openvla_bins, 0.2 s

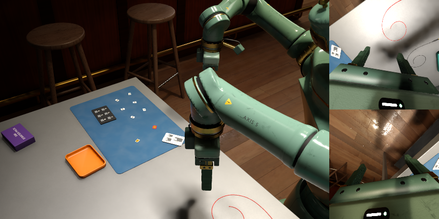R 146 -94 1063, 0 80 60, -12 60 -79, 110. L 93 134 707, 7 79 61, -10 61 -79, 77. Camera 645, 0 -80 -60

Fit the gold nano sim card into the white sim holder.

128 128 128 128 128 128 255 110 117 145 128 112 122 85
